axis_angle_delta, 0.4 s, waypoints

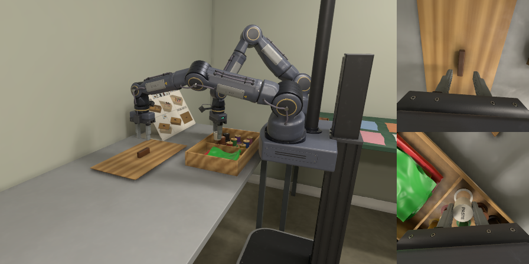R 413 -13 78, 0 0 -100, 74 -68 0, 38. L 686 248 107, 0 0 -100, -100 1 0, 44. Base. Camera -59 1230 510, 40 -86 -30, -91 -42 1

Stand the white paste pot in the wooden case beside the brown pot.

right position: 0.0 0.0 -1.9; rotation: 0.83 -0.56 0.04 0.2; gripper: 3.2
left position: 0.0 0.0 0.0
base: 0.0 0.0 0.0
